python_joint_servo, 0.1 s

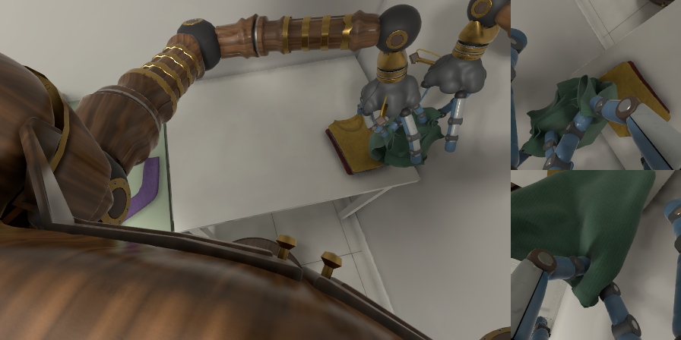R joints 43 93 -100 92 95 -98 123, 673 -296 296, -25 -21 -95, 29 -95 13, 3, tips 0 -21 177, 115 0 177, 5 1 177, -126 0 173. L joints 17 70 -81 102 80 -81 34, 577 -178 297, -9 -39 -92, -69 69 -22, 0, tips 0 2 177, 116 0 177, -1 -18 175, -115 0 177. Torso joints 449. Base. Camera 95 20 870, 38 15 -91, 37 -93 0
right.servo_j([0.744, 1.619, -1.751, 1.601, 1.662, -1.714, 2.145])
right.gripper.move(0.003)
right.move_thumb(0.000, -0.021, 0.177)
right.move_index(0.115, 0.000, 0.177)
right.move_middle(0.005, 0.001, 0.177)
right.move_ring(-0.126, 0.000, 0.173)
left.servo_j([0.303, 1.222, -1.409, 1.786, 1.404, -1.409, 0.598])
left.gripper.move(0.000)
left.move_thumb(0.000, 0.002, 0.177)
left.move_index(0.116, 0.000, 0.177)
left.move_middle(-0.001, -0.018, 0.175)
left.move_ring(-0.115, 0.000, 0.177)
torso.move(0.449)
base.move(0.000, 0.000, 0.000)

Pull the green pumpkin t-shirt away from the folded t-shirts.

right.servo_j([0.722, 1.614, -1.732, 1.616, 1.666, -1.716, 2.146])
right.gripper.move(0.000)
right.move_thumb(0.000, -0.001, 0.165)
right.move_index(0.116, 0.000, 0.177)
right.move_middle(0.000, -0.029, 0.153)
right.move_ring(-0.129, 0.000, 0.171)
left.servo_j([0.332, 1.230, -1.415, 1.844, 1.385, -1.433, 0.667])
left.move_thumb(0.000, -0.019, 0.161)
left.move_middle(0.000, 0.011, 0.157)
